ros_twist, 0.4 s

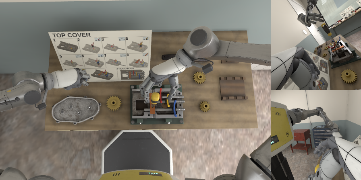R 377 -80 334, -68 10 -72, 0 99 15, 65, tips 12 10 134, 26 91 135, 7 92 135, -11 44 71. L 459 210 195, 7 -33 -94, -30 89 -34, 0, tips 22 -48 87, 19 -51 134, 6 -47 80, -11 -43 72. Base. Camera 273 -6 1051, 18 1 -98, -1 -100 -1

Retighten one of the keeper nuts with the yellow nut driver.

right_twist: {linear: {x: 0.003, y: 0.000, z: -0.002}, angular: {x: 0.01, y: 1.20, z: -0.42}}
right_gripper: {position: 0.066}
right_thumb: {thumb_x: 0.000, thumb_y: 0.000, thumb_z: 0.000}
right_index: {index_x: 0.000, index_y: 0.000, index_z: 0.000}
right_middle: {middle_x: 0.000, middle_y: 0.000, middle_z: 0.000}
right_ring: {ring_x: 0.000, ring_y: 0.000, ring_z: 0.000}
left_twist: {linear: {x: 0.000, y: 0.000, z: 0.000}, angular: {x: 0.00, y: 0.00, z: 0.00}}
left_gripper: {position: 0.000}
left_thumb: {thumb_x: 0.000, thumb_y: 0.000, thumb_z: 0.000}
left_index: {index_x: 0.000, index_y: 0.000, index_z: 0.000}
left_middle: {middle_x: 0.000, middle_y: 0.000, middle_z: 0.000}
left_ring: {ring_x: 0.000, ring_y: 0.000, ring_z: 0.000}
cmd_vel: {linear: {x: 0.000, y: 0.000}, angular: {z: 0.000}}
